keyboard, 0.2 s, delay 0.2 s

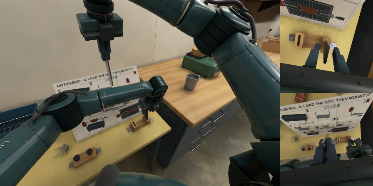R -122 120 365, -16 95 25, 83 -1 56, 5. L 37 411 369, -13 95 27, 87 -2 49, 31. Base. Head -15 38. Camera 511, 0 62 79, 100 0 0

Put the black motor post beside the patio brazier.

R> x5 L> x3
